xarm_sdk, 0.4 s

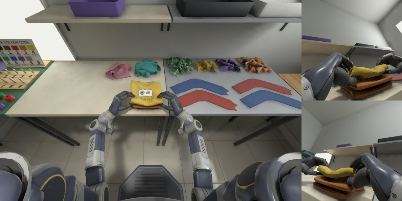R 496 -49 832, 52 82 -23, 41 0 91, 21, tips 15 29 124, 21 65 125, 4 65 125, -12 65 121, -28 67 109. L 499 104 831, 53 -82 -23, -41 0 -91, 23, tips 15 -28 124, 21 -66 125, 4 -66 125, -13 -65 121, -28 -67 109. Base. Head 0 52. Camera 107 0 1324, 61 0 -79, 0 -100 0
right.set_servo_cartesian([496.2, -48.9, 832.1, 104.4, -19.5, 142.9])
right.set_gripper_position(188)
right.move_thumb(14.9, 29.0, 123.9)
right.move_index(21.1, 65.2, 124.9)
right.move_middle(4.0, 65.3, 125.1)
right.move_ring(-12.5, 65.3, 121.4)
right.move_little(-27.7, 66.9, 109.4)
left.set_servo_cartesian([499.3, 104.0, 831.3, -104.4, -19.4, -142.4])
left.set_gripper_position(205)
left.move_thumb(14.9, -27.7, 124.3)
left.move_index(21.1, -66.3, 125.4)
left.move_middle(4.3, -65.5, 125.1)
left.move_ring(-12.6, -65.3, 121.5)
left.move_little(-27.7, -66.9, 109.5)
base.move(0.0, 0.0, 0.0)
head.move(0.1, 52.1)

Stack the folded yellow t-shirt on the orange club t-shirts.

right.set_servo_cartesian([497.6, -49.8, 834.9, 104.3, -19.6, 142.9])
right.set_gripper_position(333)
right.move_thumb(15.2, 18.8, 123.9)
right.move_index(21.1, 70.7, 124.9)
right.move_middle(3.9, 71.0, 125.1)
right.move_ring(-12.4, 71.4, 121.3)
right.move_little(-27.7, 73.9, 109.4)
left.set_servo_cartesian([500.5, 103.2, 834.3, -104.4, -19.4, -142.4])
left.set_gripper_position(291)
left.move_thumb(14.9, -22.4, 124.3)
left.move_index(21.2, -70.6, 125.5)
left.move_middle(4.3, -71.1, 125.3)
left.move_ring(-12.6, -71.3, 121.5)
left.move_little(-27.7, -73.7, 109.5)
